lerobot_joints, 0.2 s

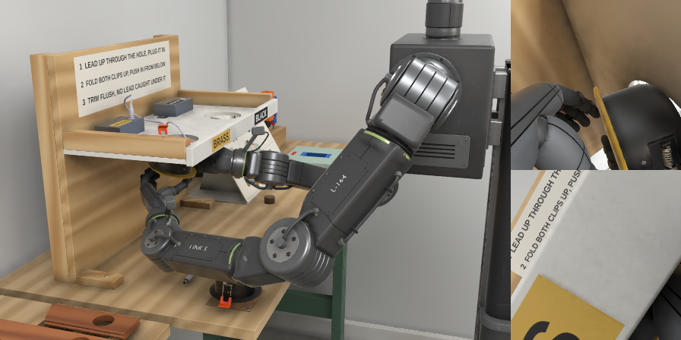R joints 20 7 -46 103 124 34 -13, 561 67 267, 56 80 23, 82 -57 -2, 81, tips 8 -14 102, 15 88 104, 5 91 105, -9 93 100, -23 95 81. L joints 30 25 -36 68 -15 51 152, 573 80 217, -17 -92 36, -98 11 -18, 67, tips 11 0 105, 20 -79 106, 3 -80 105, -10 -80 102, -24 -80 90. Torso joints 843. Base. Camera 0 1207 588, 31 -91 -28, -95 -32 -1
{"right_j1.pos": 20.4, "right_j2.pos": 7.4, "right_j3.pos": -46.3, "right_j4.pos": 102.6, "right_j5.pos": 124.4, "right_j6.pos": 34.0, "right_j7.pos": -13.5, "right_grip.pos": 100, "right_thumb_x.pos": 8.3, "right_thumb_y.pos": -13.9, "right_thumb_z.pos": 101.6, "right_index_x.pos": 15.1, "right_index_y.pos": 88.4, "right_index_z.pos": 104.2, "right_middle_x.pos": 4.7, "right_middle_y.pos": 90.9, "right_middle_z.pos": 104.6, "right_ring_x.pos": -8.5, "right_ring_y.pos": 93.3, "right_ring_z.pos": 99.9, "right_little_x.pos": -22.8, "right_little_y.pos": 94.8, "right_little_z.pos": 80.7, "left_j1.pos": 29.8, "left_j2.pos": 25.3, "left_j3.pos": -36.0, "left_j4.pos": 67.6, "left_j5.pos": -14.9, "left_j6.pos": 50.8, "left_j7.pos": 152.3, "left_grip.pos": 83, "left_thumb_x.pos": 11.2, "left_thumb_y.pos": 0.0, "left_thumb_z.pos": 104.6, "left_index_x.pos": 20.3, "left_index_y.pos": -79.0, "left_index_z.pos": 105.6, "left_middle_x.pos": 3.4, "left_middle_y.pos": -79.5, "left_middle_z.pos": 105.2, "left_ring_x.pos": -10.4, "left_ring_y.pos": -80.0, "left_ring_z.pos": 102.0, "left_little_x.pos": -23.5, "left_little_y.pos": -80.5, "left_little_z.pos": 89.6, "t1.pos": 842.7, "forward.pos": 0.0, "left.pos": 0.0, "turn_left.pos": 0.0}

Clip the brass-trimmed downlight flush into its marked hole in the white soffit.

{"right_j1.pos": 19.7, "right_j2.pos": 7.5, "right_j3.pos": -46.0, "right_j4.pos": 102.1, "right_j5.pos": 123.1, "right_j6.pos": 33.3, "right_j7.pos": -12.2, "right_grip.pos": 100, "right_thumb_x.pos": 11.0, "right_thumb_y.pos": -20.0, "right_thumb_z.pos": 97.2, "right_index_x.pos": 16.9, "right_index_y.pos": 96.8, "right_index_z.pos": 99.5, "right_middle_x.pos": 3.7, "right_middle_y.pos": 97.9, "right_middle_z.pos": 100.6, "right_ring_x.pos": -10.5, "right_ring_y.pos": 99.3, "right_ring_z.pos": 96.9, "right_little_x.pos": -25.3, "right_little_y.pos": 103.5, "right_little_z.pos": 72.0, "left_j1.pos": 29.8, "left_j2.pos": 25.3, "left_j3.pos": -36.0, "left_j4.pos": 67.6, "left_j5.pos": -14.9, "left_j6.pos": 50.8, "left_j7.pos": 152.4, "left_grip.pos": 83, "left_thumb_x.pos": 14.3, "left_thumb_y.pos": 0.0, "left_thumb_z.pos": 104.9, "left_index_x.pos": 18.8, "left_index_y.pos": -79.3, "left_index_z.pos": 105.5, "left_middle_x.pos": 3.4, "left_middle_y.pos": -79.1, "left_middle_z.pos": 105.3, "left_ring_x.pos": -10.5, "left_ring_y.pos": -79.5, "left_ring_z.pos": 102.0, "left_little_x.pos": -23.5, "left_little_y.pos": -81.2, "left_little_z.pos": 89.4, "t1.pos": 842.7, "forward.pos": 0.1, "left.pos": 0.0, "turn_left.pos": 0.0}
